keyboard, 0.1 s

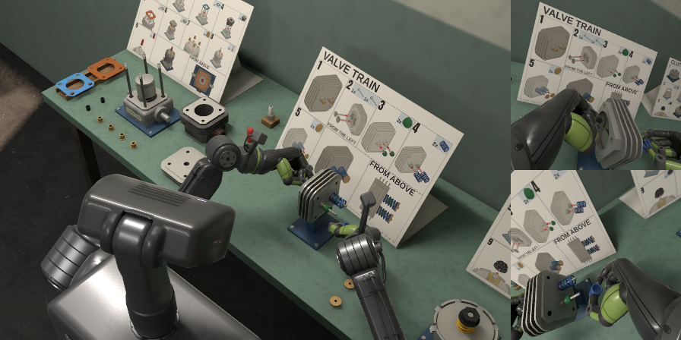R 189 1035 849, -46 52 72, 87 44 24, 9, tips 18 30 107, 18 63 108, 7 45 64, -10 42 58, -22 41 52. L 130 1011 954, 70 56 -44, -52 -1 -85, 0, tips 21 -44 80, 17 -50 125, 6 -44 74, -10 -40 66, -22 -39 60. Base. Camera 1127, 0 71 70, 100 0 0

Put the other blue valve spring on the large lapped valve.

R> d2 r3 s1 i2 e1 j3 x9
